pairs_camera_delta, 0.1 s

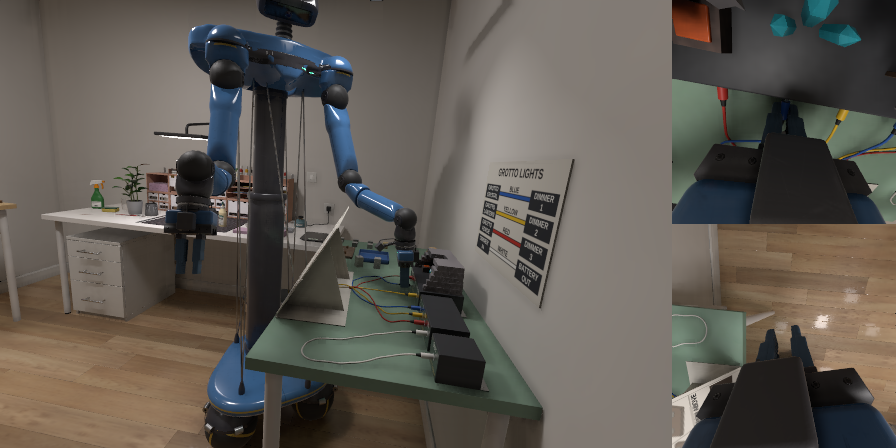R -315 95 647, -1 99 -13, -99 -3 -13, 22. L 236 203 1043, 3 98 19, -14 19 -97, 11. Base. Camera 422, 8 -98 -20

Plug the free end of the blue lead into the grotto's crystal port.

R: position x=+0 y=+0 z=+0 | L: position x=+5 y=+0 z=-1 grip=-11 | base forward=+0 left=+0 turn_left=+0.0
